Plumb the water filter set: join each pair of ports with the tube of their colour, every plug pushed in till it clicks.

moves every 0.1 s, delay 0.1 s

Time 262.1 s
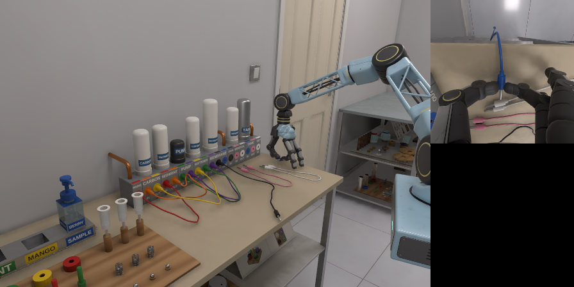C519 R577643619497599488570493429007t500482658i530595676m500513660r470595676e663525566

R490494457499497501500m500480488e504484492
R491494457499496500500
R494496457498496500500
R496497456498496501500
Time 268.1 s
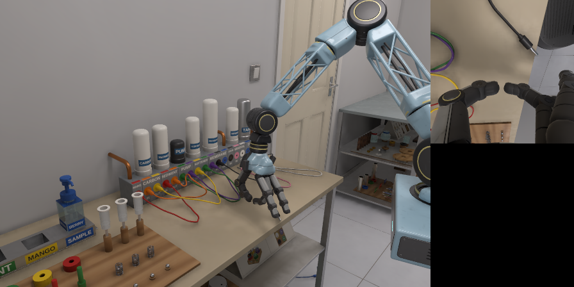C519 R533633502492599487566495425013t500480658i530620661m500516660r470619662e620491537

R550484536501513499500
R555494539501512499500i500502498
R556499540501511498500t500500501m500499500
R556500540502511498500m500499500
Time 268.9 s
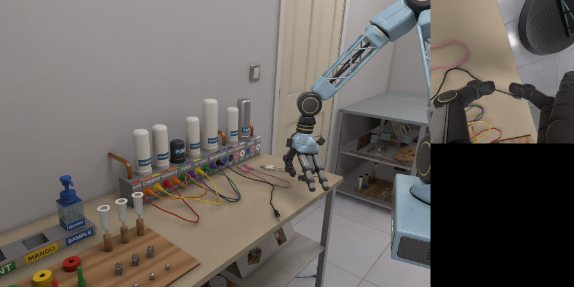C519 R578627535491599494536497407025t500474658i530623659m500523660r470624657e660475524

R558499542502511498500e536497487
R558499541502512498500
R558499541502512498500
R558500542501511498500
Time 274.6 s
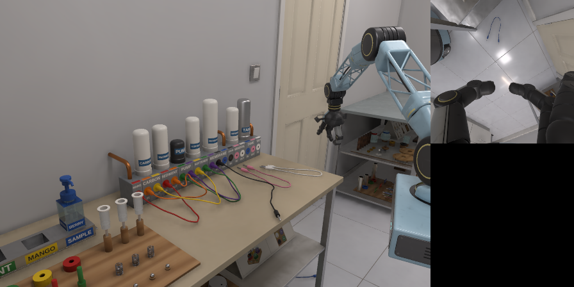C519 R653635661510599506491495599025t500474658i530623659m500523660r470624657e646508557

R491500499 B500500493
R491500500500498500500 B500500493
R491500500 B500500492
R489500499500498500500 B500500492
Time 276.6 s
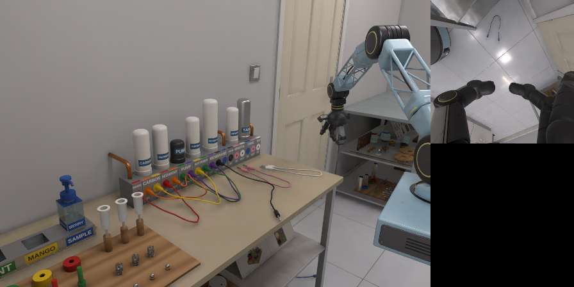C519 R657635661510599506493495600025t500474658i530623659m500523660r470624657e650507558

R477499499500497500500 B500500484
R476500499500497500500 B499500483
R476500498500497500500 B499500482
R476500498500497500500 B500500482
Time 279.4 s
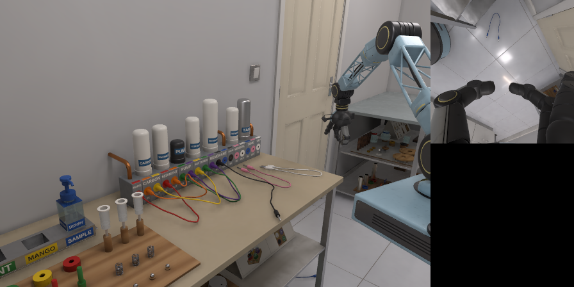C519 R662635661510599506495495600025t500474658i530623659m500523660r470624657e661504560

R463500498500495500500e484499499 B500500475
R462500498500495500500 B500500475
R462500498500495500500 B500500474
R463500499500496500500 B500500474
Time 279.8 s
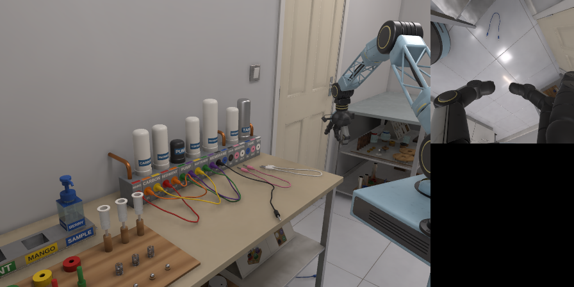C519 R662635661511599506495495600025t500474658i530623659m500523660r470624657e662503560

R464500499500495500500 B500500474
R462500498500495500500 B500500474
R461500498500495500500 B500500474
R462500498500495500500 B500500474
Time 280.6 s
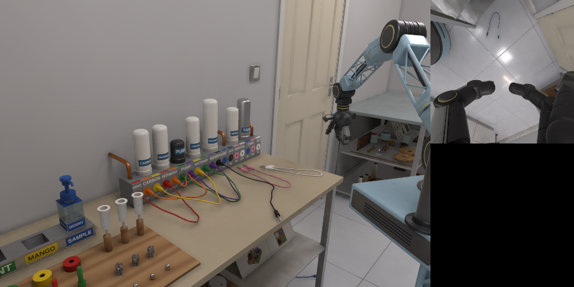C519 R664635661510599506496495600025t500474658i530623659m500523660r470624657e665503561

R461500499500495500500 B500500473
R462500498500495500500 B500500474
R461500498500494500500 B500500474
R460500498500494500500e486500500 B500500474
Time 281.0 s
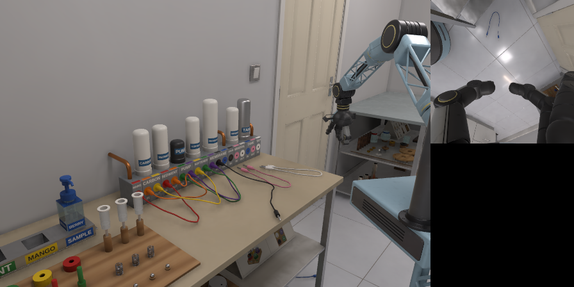C519 R664635661511599506497495600025t500474658i530623659m500523660r470624657e666503561

R462500499500495500500 B500500473
R462500499500495500500 B500500473
R461500499500495501500 B499500473
R461499498500495501500 B499500474
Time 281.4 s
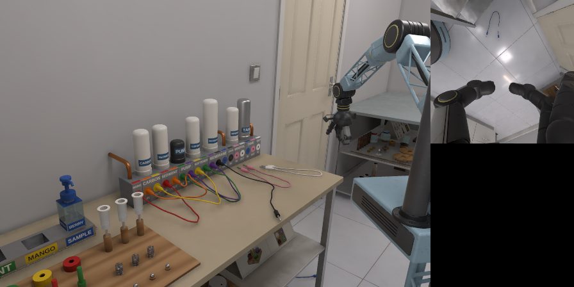C519 R664635661511599506496495600025t500474658i530623659m500523660r470624657e668503561

R461499498500495500500 B500500474
R460500499500495500500 B501500474
R461501499500495500500 B500500474
R463500498500495500500 B500500474
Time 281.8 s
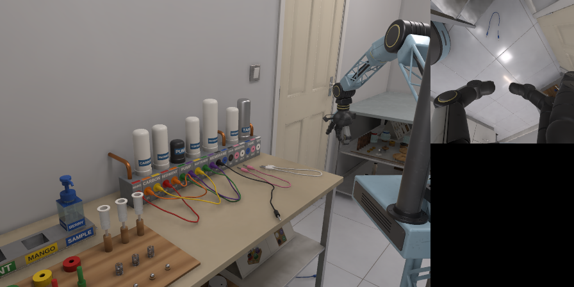C519 R664635661510599506497495600025t500474658i530623659m500523660r470624657e670503561

R462499498500495500500 B500500474
R461500499500495500500 B500500474
R462500499500495500500 B500500474
R461499499500495500500 B500500474
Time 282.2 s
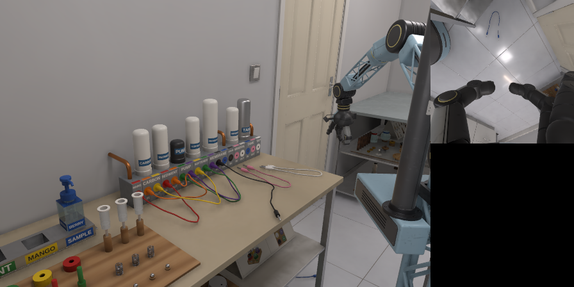C519 R665635661511599506497495600025t500474658i530623659m500523660r470624657e671503561

R461500499500495500500 B500500474
R462501498500495500500 B500500475
R462500498500495501500e488501501 B500500475
R463500499500495501500e488501501 B500500475
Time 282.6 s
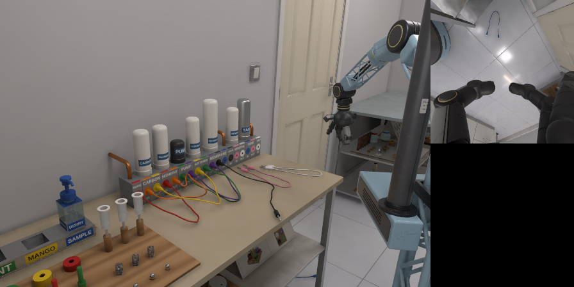C519 R665635661511599506497495600025t500474658i530623659m500523660r470624657e672503561

R464500499500495500500e486501501 B500500475
R462500499500495500500 B500500476
R462500499500495500500 B500500476
R465500499500495500500 B500500476
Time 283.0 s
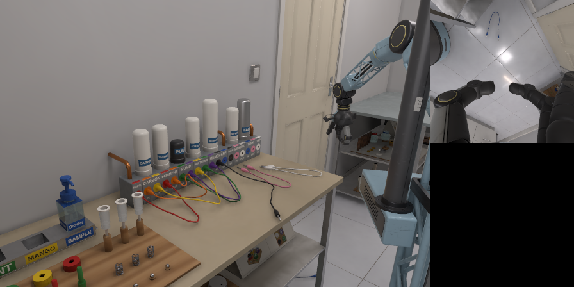C519 R664635661511599506497495600025t500474658i530623659m500523660r470624657e675504562

R466499499500495500500 B500500476
R466499499500495500500 B500500476
R464500499500495500500 B500500476
R464500499500495500500 B500500477
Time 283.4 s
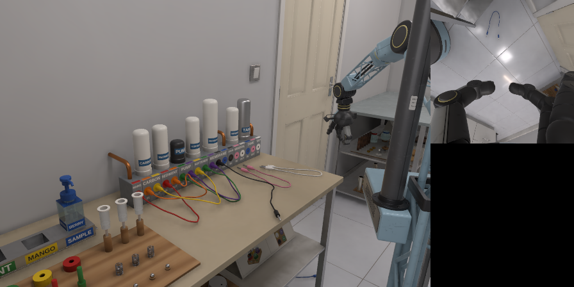C519 R665635661511599506497495600025t500474658i530623659m500523660r470624657e676504562

R464500499500496501500 B500500477
R465499499500496501500 B500500477
R467500499500496500500 B500500477
R467500499500495500500 B500500478
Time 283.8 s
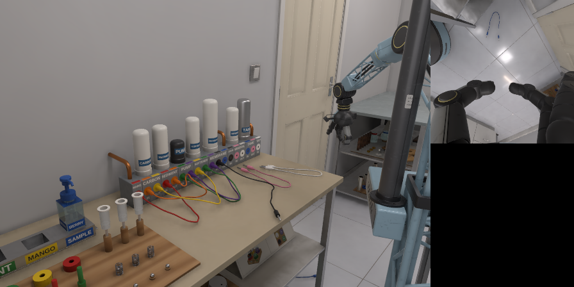C519 R665635661510599505497495600025t500474658i530623659m500523660r470624657e677505562

R466500499500495500500 B500500479
R467499499500496500500 B500500479
R468499499500496500500 B500500479
R470500499500496500500 B500500479
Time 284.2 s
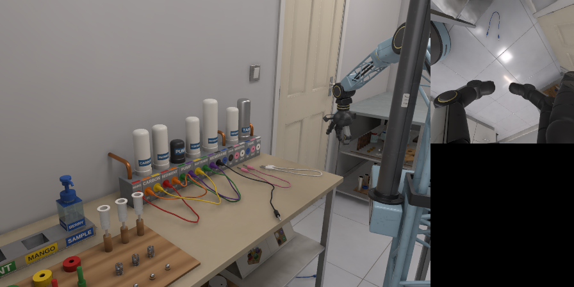C519 R664635661511599505497495600025t500474658i530623659m500523660r470624657e677505562

R470500498500496500500 B500500479
R469500498500496500500 B500500480
R469499499500496500500 B500500480
R470500499500496500500 B500500481
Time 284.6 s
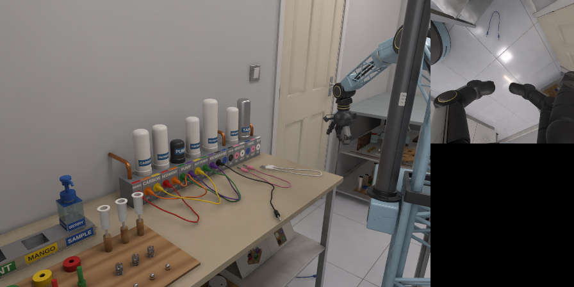C519 R664635661511599505497495600025t500474658i530623659m500523660r470624657e678506561

R471500499500496500500e491501501 B500500481
R471500499500496501500 B500500482
R472500499500496501500 B500500482
R473500499500496500500 B500500482
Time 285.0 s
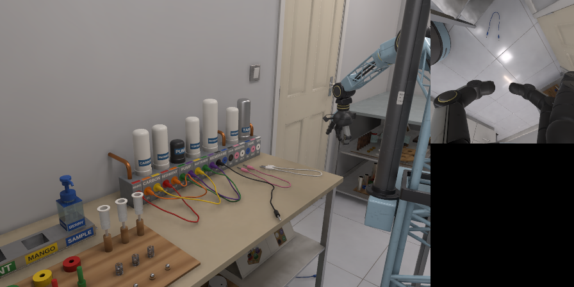C519 R664635661510599505497495600025t500474658i530623659m500523660r470624657e680506561

R474500499501496500500 B500500482
R474500499501497500500 B500500483
R474500499500497500500 B500500484
R473500499500496500500 B500500484
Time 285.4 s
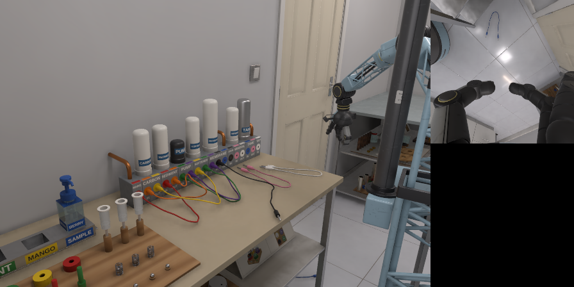C519 R664635661511599506497494600025t500474658i530623659m500523660r470624657e681506561

R475500499500496500500 B500500484
R478499499500497500500 B500500485
R477499499500497500500 B500500485
R477500500500497500500 B500500486
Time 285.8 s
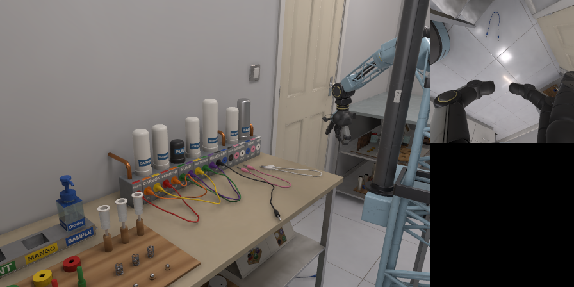C519 R663635661511599506496494600025t500474658i530623659m500523660r470624657e681507561

R478500500500497500500 B500500486
R479500499 B500500487
R481499499500498500500 B500500487
R481499499500497501500 B500500488
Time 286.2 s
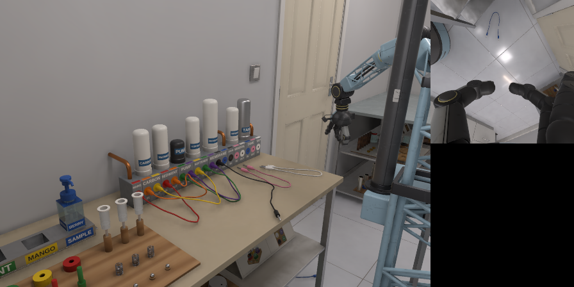C519 R663635661511599506496495600025t500474658i530623659m500523660r470624657e681507561

R481500499500497501500 B500500488
R481500499500497500500 B500500489
R482499499 B500500489
R483499500500498500500 B500500490
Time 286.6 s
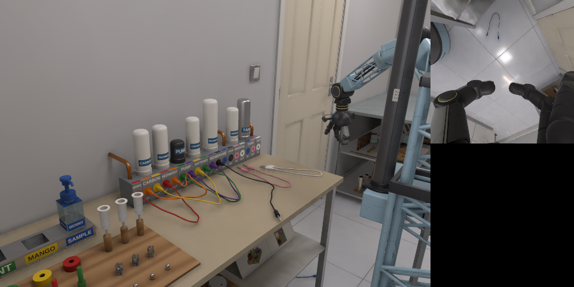C519 R662635661510599506495495600025t500474658i530623659m500523660r470624657e682508561

R485500499500498500500 B500500490
R485500499500498500500 B500500490
R485500499500498500500 B500500491
R486499500500498500500 B500500492
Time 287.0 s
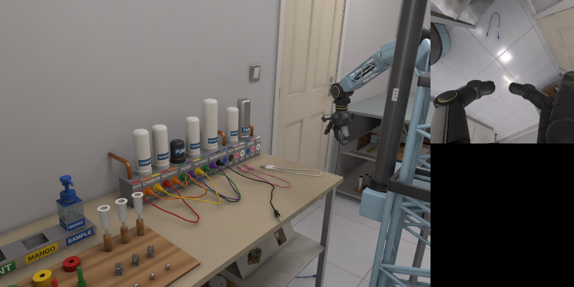C519 R662635661511599506496495600025t500474658i530623659m500523660r470624657e682508561

R487500499500498500500 B500500493
R488500499500498500500 B500500493
R488500499 B500500493
R489499500500499500500 B500500493
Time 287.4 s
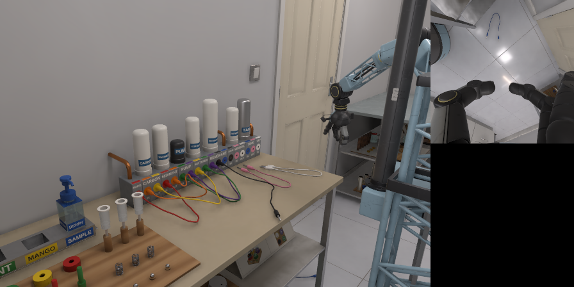C519 R661635661511599506495495600025t500474658i530623659m500523660r470624657e682508561

R490499500500499500500 B500500494
R491500500500498500500 B500500495
R491500499 B500500496
R492500499 B500500496
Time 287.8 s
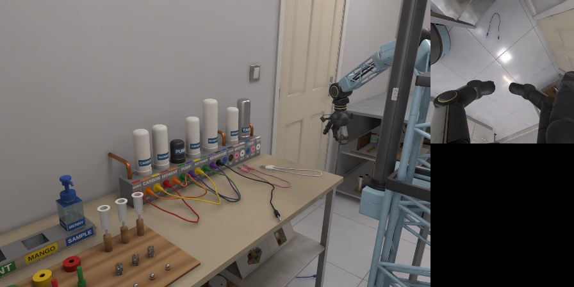C519 R660635661511599506495495600025t500474658i530623659m500523660r470624657e681509561

R493499499500499501500 B500500496
R495500500
R496500500 B500500498
R495500500
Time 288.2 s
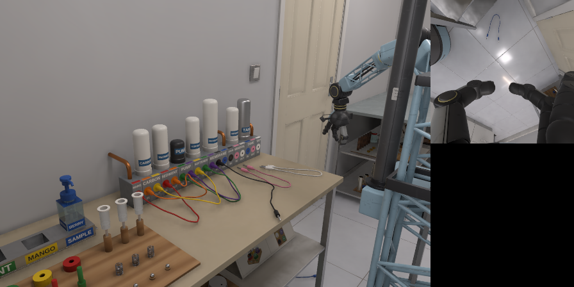C519 R660635661510599506495495600025t500474658i530623659m500523660r470624657e682509561

R496499500500499500500 B500500499
R497499499
R485500499500498500500
R473500498501497500500
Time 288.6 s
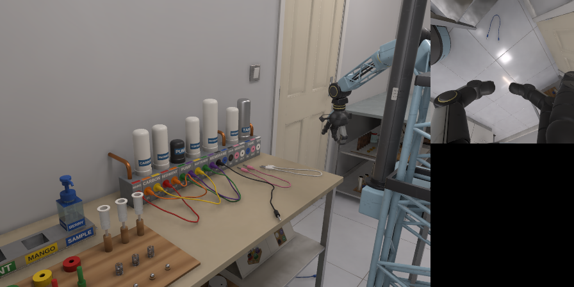C519 R658635661510599506494495600025t500474658i530623659m500523660r470624657e681509561

R475500498500497499500 B501500500
R489499497 B502500500
R497500498 B503500500
R498500497e504499499 B504500500
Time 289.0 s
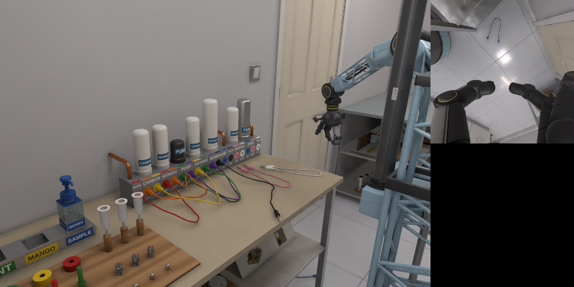C519 R651635661511599506491495599025t500474658i530623659m500523660r470624657e677509562

R497499496e504498498 B505500500
R497500496 B506500500
R495500495 B507500500
R494500495 B507500500
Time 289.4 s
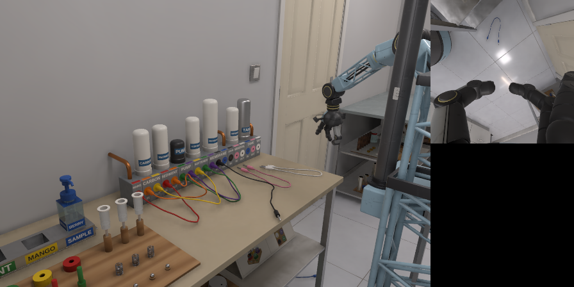C519 R651635661511599506491495599025t500474658i530623659m500523660r470624657e679509563

R495499494 B507500500
R494499493 B508500500
R493499493 B510500500
R493500493 B510500500
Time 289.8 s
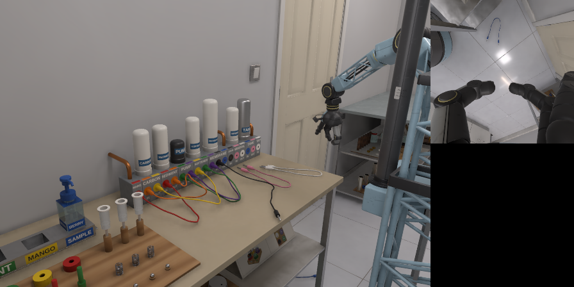C519 R650634660511599506491495599025t500474658i530623659m500523660r470624657e680507564

R493500492 B511500500
R492500491 B511500500
R491500492 B512500500
R491500491 B512500500
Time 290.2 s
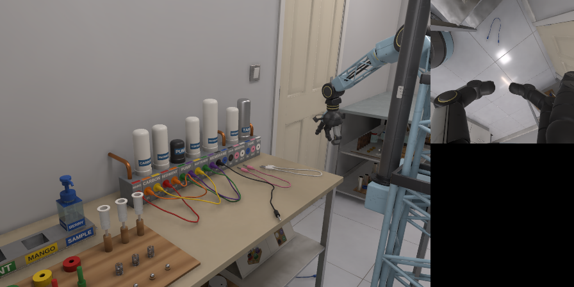C519 R651635660511599506491495599025t500474658i530623659m500523660r470624657e682505566

R490499491 B513500500
R491499490 B514500500
R490500489 B514500500
R490500489 B515500500
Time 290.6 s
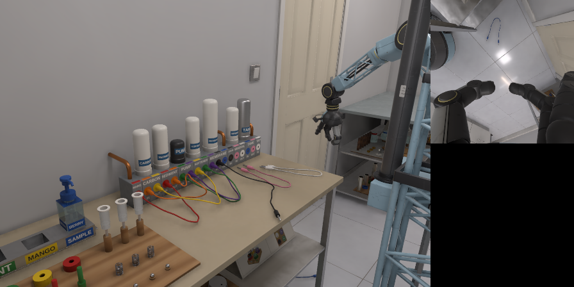C519 R650635660511599506491495599025t500474658i530623659m500523660r470624657e683503568

R489499489 B515500500
R489500489 B516500500
R489500489 B516500500
R488500488 B516500500
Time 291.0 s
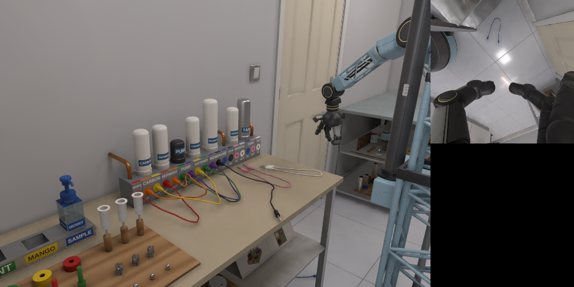C519 R650635660511599506491495599025t500474658i530623659m500523660r470624657e685501571

R488500488 B516500500
R487499488 B517500500
R488499487 B518500500
R489500487 B518500500
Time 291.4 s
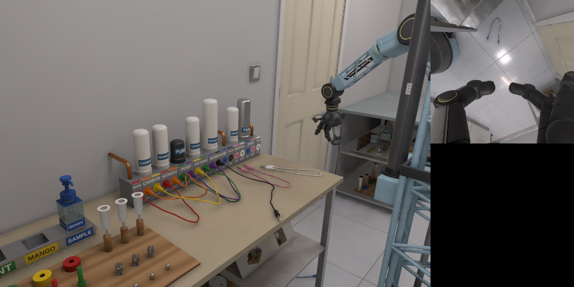C519 R650635660511599506491495599025t500474658i530623659m500523660r470624657e687499573

R488500488 B517500500
R487500487 B517500500
R486499487 B518500500
R488499487 B519500500
